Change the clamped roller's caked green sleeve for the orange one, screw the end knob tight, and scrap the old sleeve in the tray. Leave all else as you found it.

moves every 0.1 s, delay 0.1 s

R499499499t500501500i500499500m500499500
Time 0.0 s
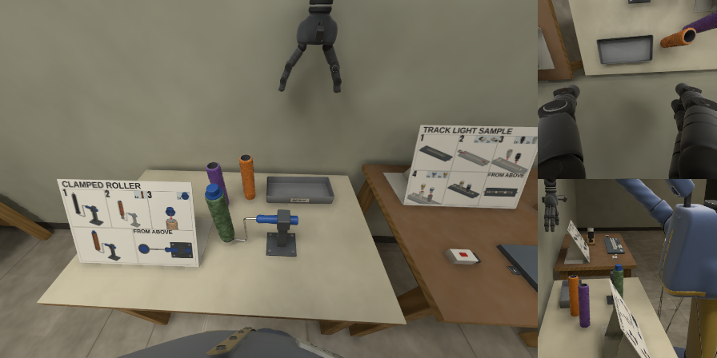C544 R530546414500600500401500516152t500408677i515590678m485590678e593460324

R495500495500501500500t500509500i500491500m500491500e498499499
R489502488500503500500t500512500i500488500m500488500e497493494
R481503479500505500500t500511500i500489500m500489500e495485488
R474505471500507500500t500509499i500490499m500490499e492479483
R469507465500508500500t500507499i500489499m500489499e490478480
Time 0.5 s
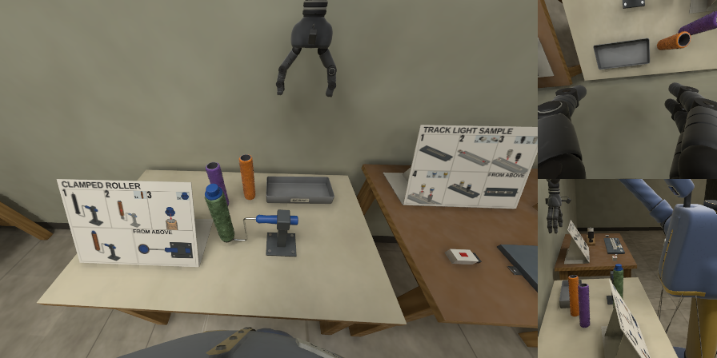C544 R523548406500600500403500523131t500422677i515576679m485576679e590453318

R466508462500509500500t500506500i500489500m500489500e493485486
R465509461500510501500t500506500i500488500m500488500e501497496
R466509462500510501500t500507500i500488500m500488500e505504502
R466509462500509501500t500508500i500488500m500488500e503506506
R465509462500509501500t500508500i500488500m500488500e500506507
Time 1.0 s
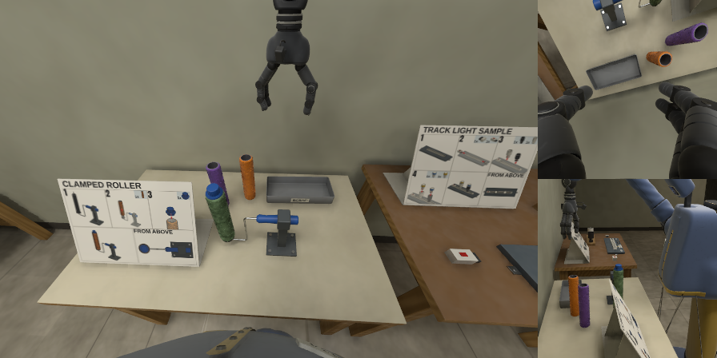C544 R507553387501600501408501539105t500431677i515559678m485559678e589449314

R464509461499509501500t500509500i500488500m500488500e497506508
R464509461499510501500t500509500i500488500m500488500
R465509461499510501500t500509500i500490500m500490500
R466509461499509501500t500509500i500495500m500495500e490506510
R465509462499509500500t500510500i500496500m500496500
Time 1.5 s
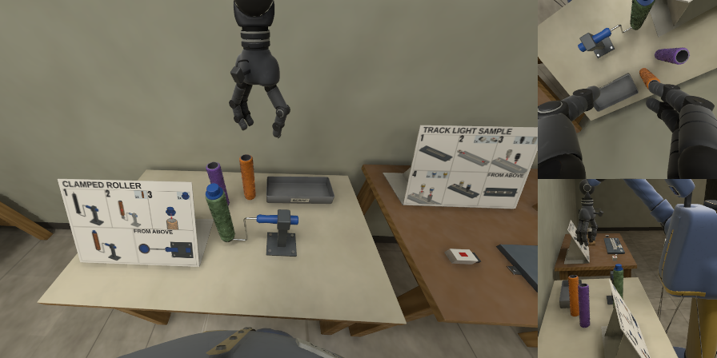C544 R488559366501600500417500555076t500444677i515543678m485543678e586451318

R465509461499509500500t500512500i500498500m500498500
R465510461500510501500t500503500i500496500m500496500e484507512
R465510462500510501500t500511498i500490498m500490498e481506511
R466509462499509501500t500502500i500499500m500499500e478506511
R466510462499509501500t500511498i500495499m500495499e476508512
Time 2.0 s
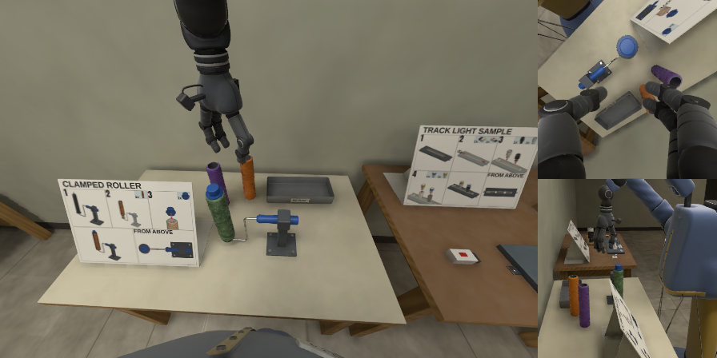C544 R469565345501600501428500570056t500457676i515536677m485536677e576452322

R469513466499509501500t500499501i500505501m500505501e478516519
R475516473499507501500e481520521
R485521483499505500500
R493526492
R497523497500501501500
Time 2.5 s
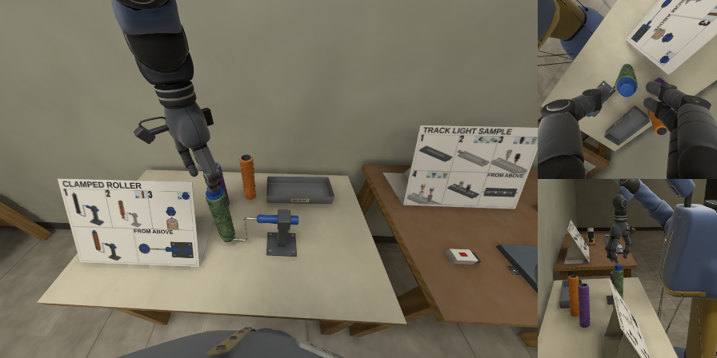C544 R457574331501600500438501579059t500458677i515540678m485540678e564459330

R499516499
R500508499
hold
hold
hold
hold
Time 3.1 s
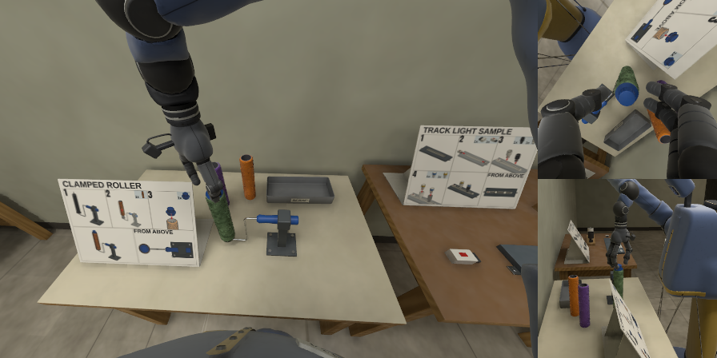C544 R457581331500600500439500579059t500458677i515540678m485540678e562464335

hold
R498499499
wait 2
Rt500501500i500499500m500499500
R501502500t500510500i500491500m500491500
R504505502500499499500t500512500i500488500m500488500
R504506503t500512500i500488500m500488500
R503505502t500513500i500488500m500488500
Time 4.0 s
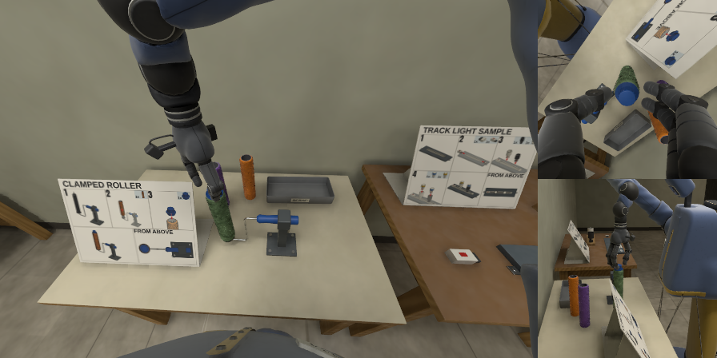C544 R458582332500600500438500579046t500465677i515534678m485534678e563464335

R501502500500499500500t500512500i500488500m500488500
R499500499500498500500t500502500i500499500m500499500
R498499499500498500500t500506497i500496498m500496498
R498499500500496500500t500516492i500491495m500489495e501498498
R499499500500491500500t500523490i500484494m500483494e501496497
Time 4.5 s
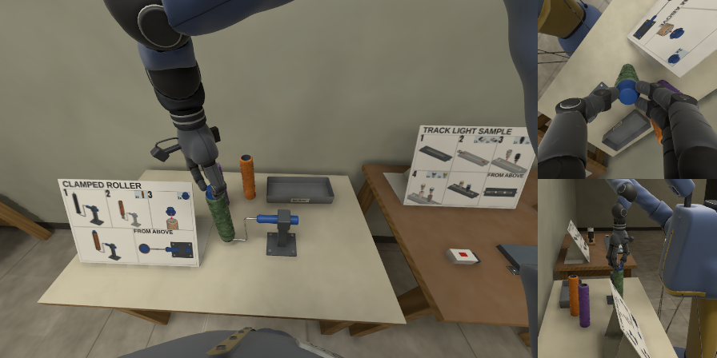C544 R459583332500600500436501577025t500475677i515522678m485523678e563465336

R499499500501486500500t500523490i500486495m500484494
R498498500501478500500t500525489i500487495m500482493
R498498500500469500500
R498498500500461500500i500489496e500491492
R498497500500455500500
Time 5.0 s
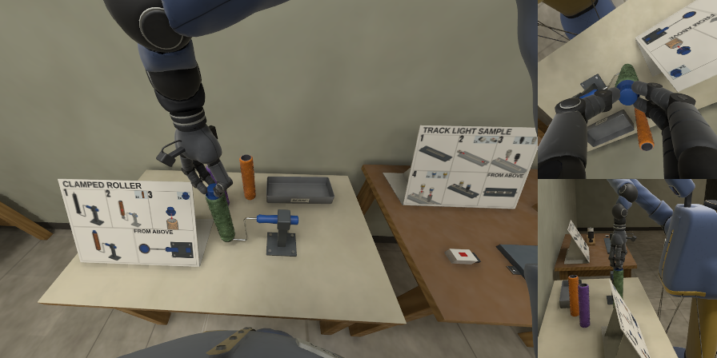C544 R459584332500600500410500544018t500477676i515516675m485521677e563462333

R497497500500452500500e498488490
R497497500500452500500
R496496500501452501500e499488489
R496496500501452501500e499488488
R496496499500452500500e498489489
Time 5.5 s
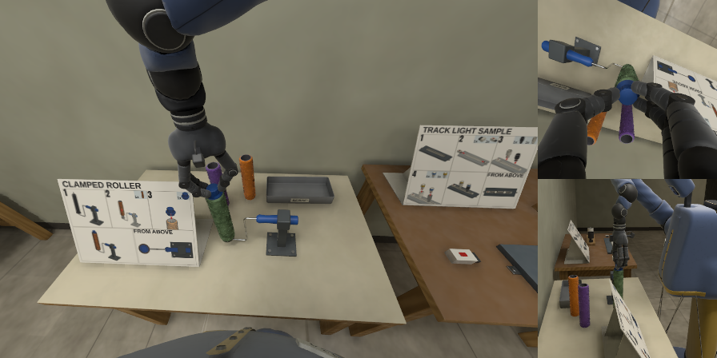C544 R459583332500600500406500466018t500477676i515515675m485520677e562456328

R495496499500452500500e497489490
R495496499500452501500e498489490
R495496498500452501500e498489489
R495496498501452501500e497490489
R495496497500452501500e497490489
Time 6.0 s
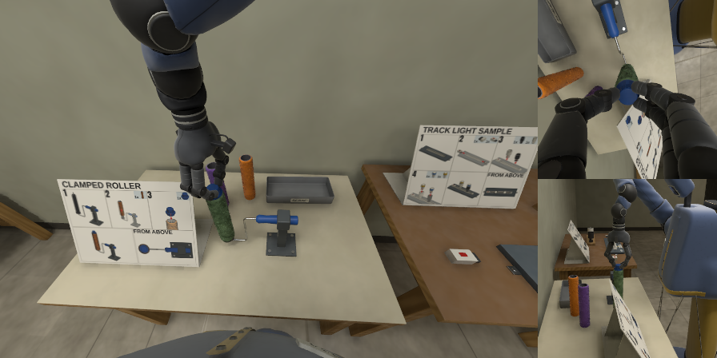C544 R459583333500600500469500405018t500477676i515515675m485520677e559450322

R495496496500452500500e496490489
R495496496500452500500e496490489
R495496496500452501500e496490488
R495496495500452501500e496490488
R496496495500452500500e495490488
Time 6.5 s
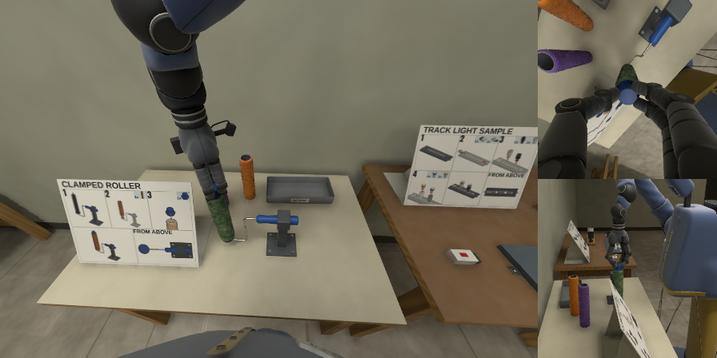C544 R459583333500600500555500417018t500477676i515516675m485521677e557444315

R496496495500452500500e495490488
R497496494500452501500i500488495e496491488
R498496494499452501500e495490487
R498496494499452500500
R498496494500452500500
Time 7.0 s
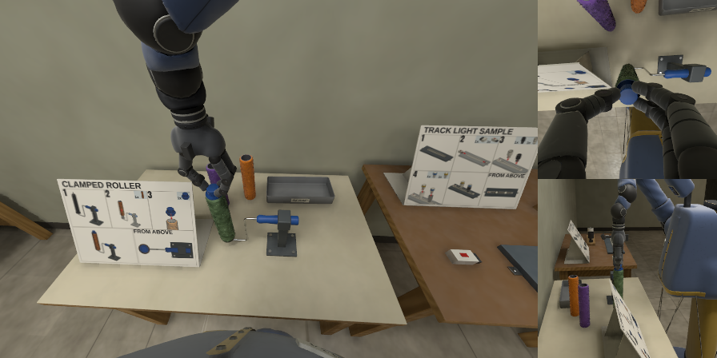C544 R459583333500600500600500492018t500478676i515516676m485521677e553438308

R499496495500451500500e493491486
R500497495500450500500e492491485
R500497496499450500500e493491486
R501497497499451500500e492491486
R501497497500450500500
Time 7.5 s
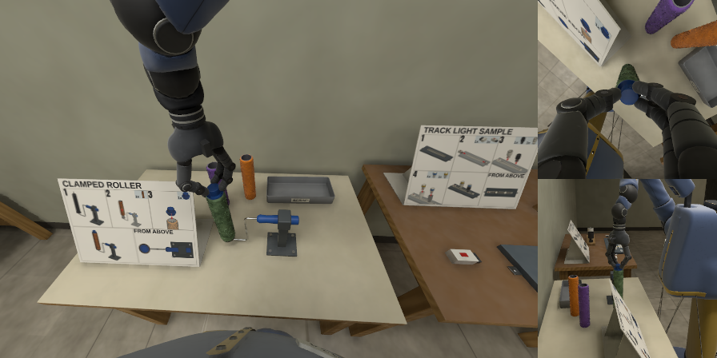C544 R459583333500600500566500576018t500479675i515517676m485522677e548433300

R501497498500451500500
R501497499499465500500e495495490
hold
R500497499500497500500
hold
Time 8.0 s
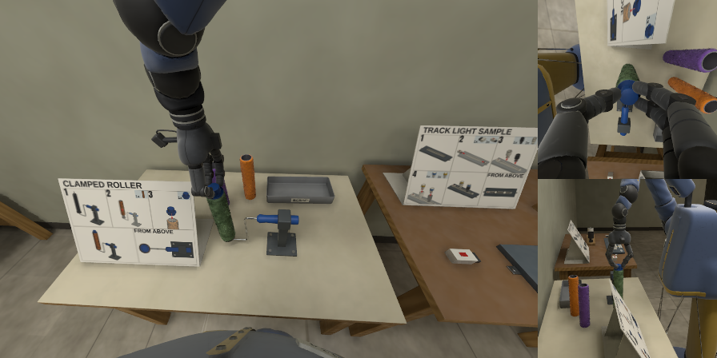C544 R459583333500600500503500600018t500479676i515517676m485522677e544430294

Rt500521490i500488495m500483493
R500498499499501500500t500510496i500495498m500492497
R499499499499502500500t500499500i500501500m500501500
R499499499500503500500t500498500i500502500m500501500
R499499499500503500500t500497500i500503500m500503500
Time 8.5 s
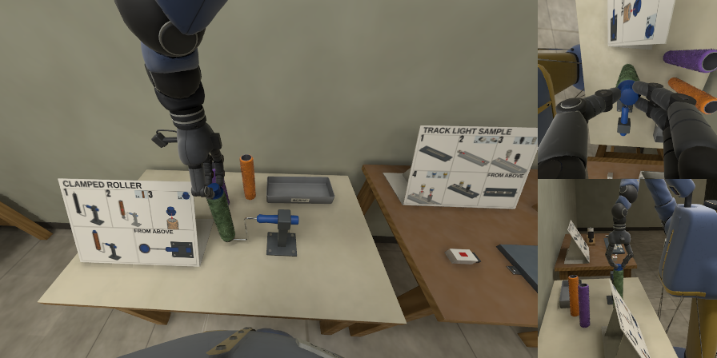C544 R459583333500600500503500600020t500478676i515518676m485523677e544430295

R500500499500510500500t500497500i500504500m500504500
R500500499500520500500t500494500i500508501m500505500
R499499499500532500500i500510502e506506510
R499499499500542499500t500496500i500509502
R499499499500546499500t500498501i500504502
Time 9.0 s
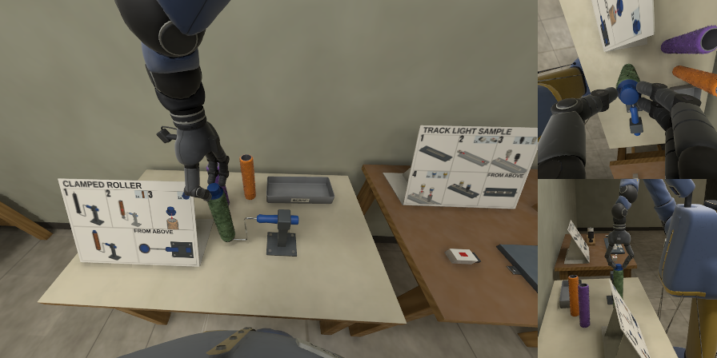C544 R459583333500600500534500594033t500471676i515525676m485529677e546431297

R499499499500547500500i500501501e510509516
R499499499500548500500
R499499499500547500500m500500501e509510515
R499500499500547500500
R498499499500548500500
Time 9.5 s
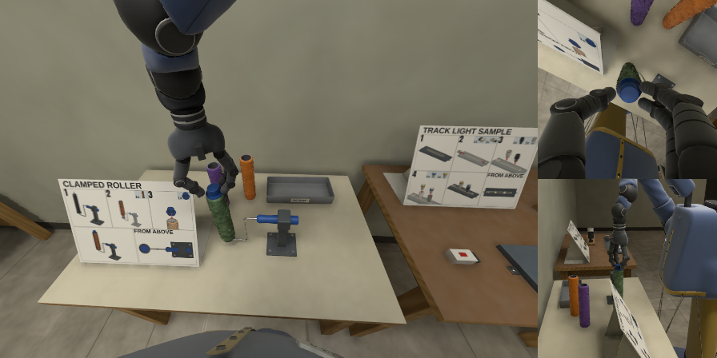C544 R459583333500600499595501532038t500469677i515530678m485530678e552437306

R499499499500548499500e506510513
R499499499500547499500
R498499499500547499500e506510513
R498500499500548500500
R499500499500547500500e506511513
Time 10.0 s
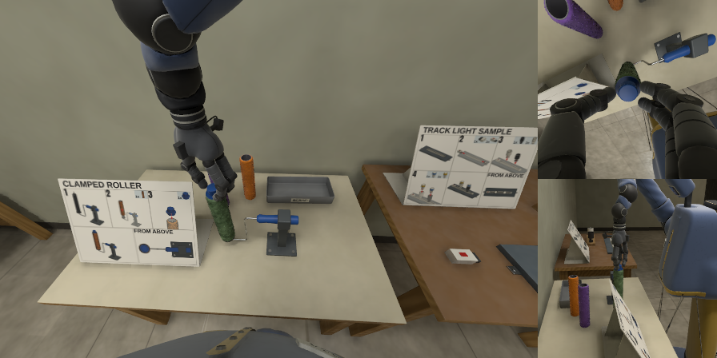C544 R459583333499600500582500443038t500469677i515530678m485530678e556442313

R500499499500547500500
R499499499500548499500e504510512
R498500499500548499500
R498499499500547499500e503511512
R499499499500547500500
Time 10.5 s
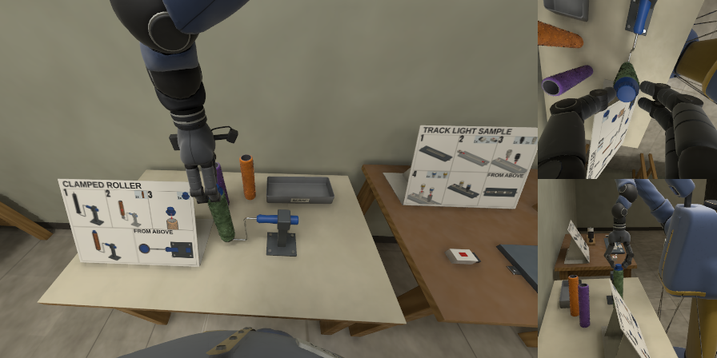C544 R458583333499600500505500400038t500469677i515530678m485530678e559448320

R499499499500548500500e504511511
R499500499500548500500
R498499499500547500500e502511511
R499499499500547500500
R499500499500548499500e502512511
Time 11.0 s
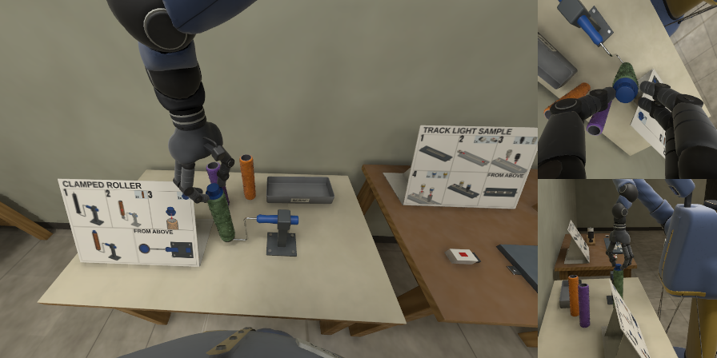C544 R458583332499600501424500435038t500469677i515530678m485530678e561454326

R499500499499548499500
R498499499499547500500e503512510
R499499499500547500500
R499499498500540500500
R499500499500521500500
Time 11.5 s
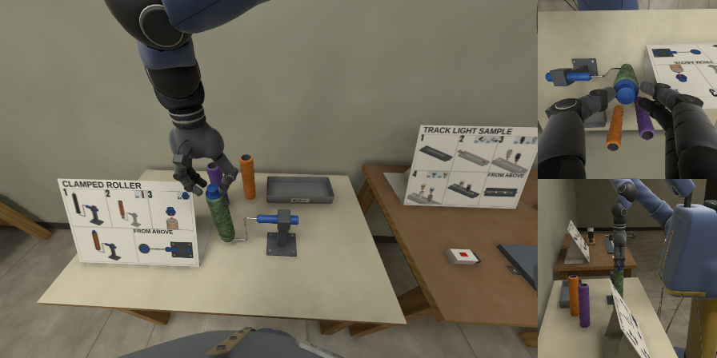C544 R459583332500600500404500529038t500469677i515530678m485530678e563462333

hold
hold
Rt500503500i500497500m500497500
Rt500512500i500489500m500488500
R499499499500498500500t500513500i500488500m500487500e499497498
